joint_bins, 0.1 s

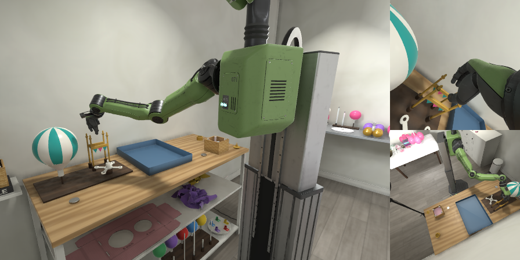R joints 31 53 61 -72 45, 484 -720 239, -9 -30 -95, 35 -90 25, 28, tips 15 25 124, 24 68 125, 6 68 125, -10 40 67. Torso joints 762. Base. Camera 472 471 521, -43 -87 -25, -90 44 1

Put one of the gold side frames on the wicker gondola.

128 128 128 128 128 74 128 128 128 128 128 128 128 128 128 128 128 128 128 128 128 126
